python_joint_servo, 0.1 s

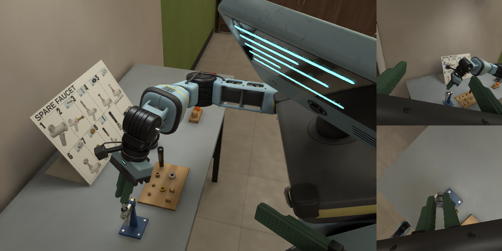R joints 107 18 -77 93 -103 80 23, 538 20 186, 26 31 -91, 77 -63 0, 13. L joints 69 66 38 134 -72 85 18, 284 327 537, 80 -60 -7, -60 -79 -14, 110. Torso joints 452. Base. Camera 309 472 795, 10 -78 -62, -99 -14 1
right.servo_j([1.869, 0.312, -1.340, 1.621, -1.793, 1.401, 0.409])
right.gripper.move(0.013)
left.servo_j([1.213, 1.147, 0.672, 2.337, -1.264, 1.481, 0.319])
left.gripper.move(0.110)
torso.move(0.452)
base.move(0.000, 0.000, 0.000)

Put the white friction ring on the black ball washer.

right.servo_j([1.862, 0.301, -1.345, 1.611, -1.805, 1.389, 0.410])
right.gripper.move(0.011)
